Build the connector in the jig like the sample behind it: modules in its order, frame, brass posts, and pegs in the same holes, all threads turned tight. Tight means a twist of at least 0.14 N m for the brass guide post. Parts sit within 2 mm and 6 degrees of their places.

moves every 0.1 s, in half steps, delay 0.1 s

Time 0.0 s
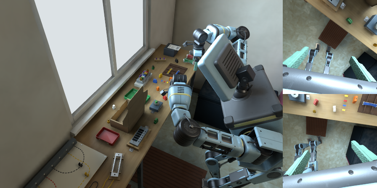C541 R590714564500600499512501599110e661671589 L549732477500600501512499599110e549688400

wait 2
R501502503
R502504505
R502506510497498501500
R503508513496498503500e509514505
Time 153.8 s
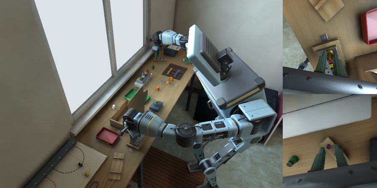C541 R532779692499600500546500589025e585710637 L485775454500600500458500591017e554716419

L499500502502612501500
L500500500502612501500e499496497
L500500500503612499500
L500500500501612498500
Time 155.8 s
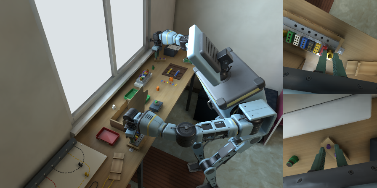C541 R532779692499600500546500589025e585710637 L485775454500600500473500404017e554716419

L499500502500494500510
L499500502500482500508
L499500502500446500500e503496499
L500500500500408500500
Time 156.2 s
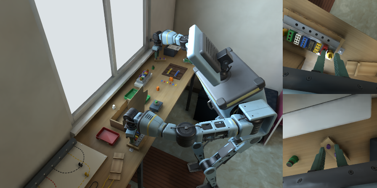C541 R532779692499600500546500589025e585710637 L485775454500600500478500402025e554716419

L498500499499392502500
L501502498499390502500e499498497
L501500498498390499500
L500498500498390499500
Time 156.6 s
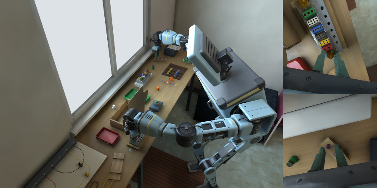C541 R532779692499600500546500589025e585710637 L485775454499600500550500413025e554716418

L499502502500390500500
L500500500499390502500e498498499
L501500498498390499500
L500498500498390499500
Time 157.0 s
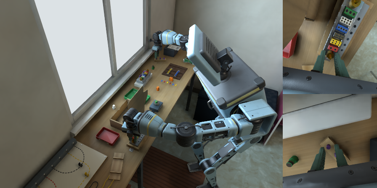C541 R532779692499600500546500589025e585710637 L485775454500600499598500478025e554716419

L500500500500388500500
L500500500499388502500e499498497
L501500498498390499500
L500498500498390499500
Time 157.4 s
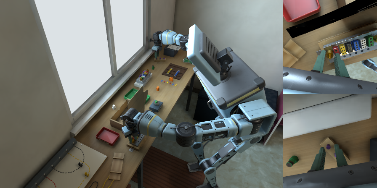C541 R532779692499600500546500589025e585710637 L485775454500600500582500557025e554716419

L500500500500390500500
L500500500499390502500e500496496
L500500500497390501500
L500500500500390500500
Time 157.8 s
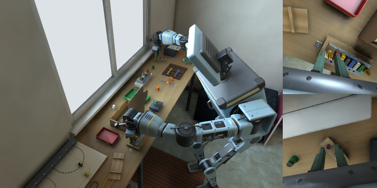C541 R532779692499600500546500589025e585710637 L485775454500600500514500599025e554716419

L502502501500390500500
L500500500500390500500e499498497
L499498502498390499500
L500498500498396499500
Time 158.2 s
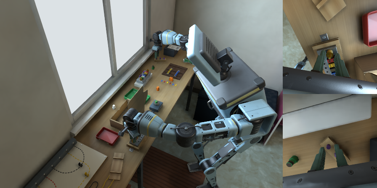C541 R532779692499600500546500589025e585710637 L485775454500600501437500577025e554716419

L500500500500434500500
hold
hold
L500500500499500502475
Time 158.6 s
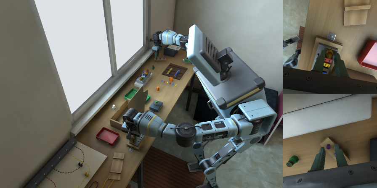C541 R532779692499600500546500589025e585710637 L485775454501600501407500537025e554717419

hold
hold
L499500502
L499500502500508500500
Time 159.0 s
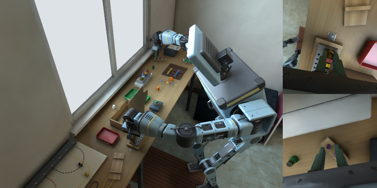C541 R532779692499600500546500589025e585710637 L485775454500600500407500537017e554717419

L499500502501548498500
L499500502501588498500e499494506
L499500502502608501500
L499500502502614501500
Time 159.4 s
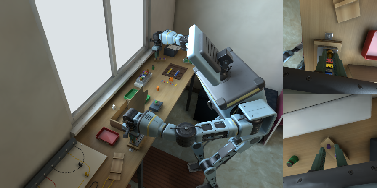C541 R532779692499600500546500589025e585710637 L485775454501600500424500565017e554716419

L499500502502614501500
L499500502502612501500e496496503
L499500502503612499500
L500500500501612498500
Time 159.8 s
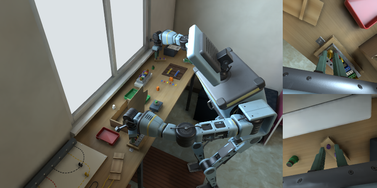C541 R532779692499600500546500589025e585710637 L485775454500600500498500600017e554716419

L500500500500612500500
L500500500502612501500e500496496
L500500500503612499500
L500500500501612498500
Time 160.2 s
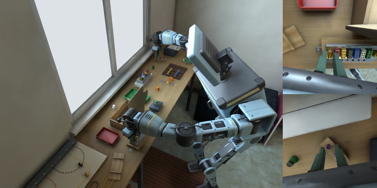C541 R532779692499600500546500589025e585710637 L485775454500600500573500568017e554716419

L500500500500612500500
L500500500502612501500e500494496
L500500500503612499500
L500500500500612500500
